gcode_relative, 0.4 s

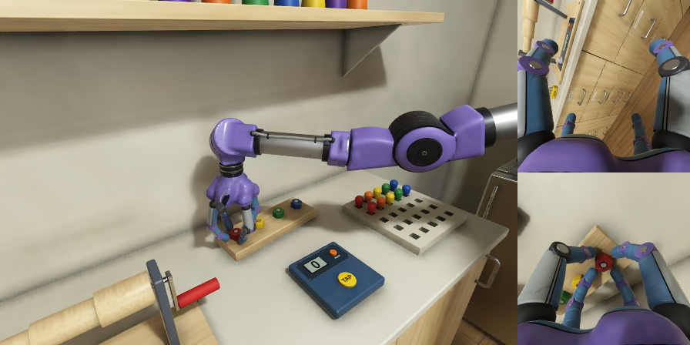R 776 -439 55, 2 0 -100, 61 -79 1, 46, tips 0 -33 179, 33 0 179, 0 33 178, -33 0 179. L 694 356 39, 34 -78 -52, -94 -26 -22, 195, tips 0 110 179, 110 0 179, 0 -110 179, -110 0 179. Camera 685 167 519, 3 -90 -43, -100 -1 -4

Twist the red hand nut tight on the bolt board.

T1 G91 G1 X0.0 Y0.0 Z0.0 A0.0 B0.0 C0.0 S36.7
T1 M100 (thumb) 0.0 6.0 -0.1
T1 M100 (index) -5.1 0.1 0.0
T1 M100 (middle) 0.1 -3.9 0.0
T1 M100 (ring) 5.0 0.1 0.7
